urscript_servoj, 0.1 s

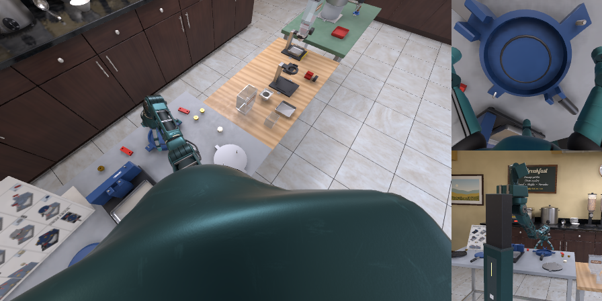R joints -14 40 62 25 -73 143, 604 180 65, -6 1 -100, -63 -77 3, 148, tips 0 -108 136, 94 54 138, -94 54 138. Torso joints 683. Base. Camera 88 -18 756, 41 -13 -90, -30 -95 0
servoj([-0.2437, 0.6919, 1.0889, 0.4381, -1.2669, 2.4986])
rq_move(0)
set_thumb([0.000, -0.108, 0.136])
set_index([0.094, 0.054, 0.138])
set_middle([-0.094, 0.054, 0.138])
set_torso([0.683])
set_base([0.000, 0.000, 0.0000])

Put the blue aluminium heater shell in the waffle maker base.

servoj([-0.2441, 0.7006, 0.9852, 0.4556, -1.1796, 2.4405])
set_index([0.095, 0.055, 0.137])
set_middle([-0.096, 0.055, 0.137])
set_base([0.000, 0.000, 0.0002])
